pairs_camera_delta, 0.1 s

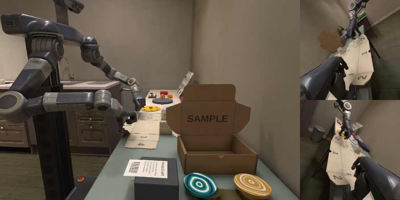R -112 139 835, 15 90 41, 50 -43 75, 31, tips 15 15 107, 16 78 108, 6 44 74, -10 40 66, -21 39 60. L -81 79 1116, 10 99 -3, -31 6 95, 31, tips 14 -15 107, 16 -78 107, 6 -44 75, -10 -40 66, -21 -40 59. Base. Camera 357, -1 -98 -21

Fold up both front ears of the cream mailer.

R: position x=+1 y=-14 z=+20 rotation rx=+2.1 ry=-0.2 rz=-0.4 grip=-2 thumb thumb_x=+3 thumb_y=+3 thumb_z=-1 index index_x=+0 index_y=+0 index_z=+0 middle middle_x=+0 middle_y=+0 middle_z=+0 little little_x=+0 little_y=+0 little_z=+0 | L: position x=-3 y=-5 z=-23 rotation rx=-2.0 ry=+0.1 rz=-0.1 grip=-3 thumb thumb_x=+3 thumb_y=-3 thumb_z=-1 index index_x=-1 index_y=+0 index_z=+0 middle middle_x=-1 middle_y=+0 middle_z=+0 ring ring_x=+0 ring_y=+0 ring_z=+0 little little_x=+0 little_y=+0 little_z=+0 | base forward=+0 left=+0 turn_left=+0.0
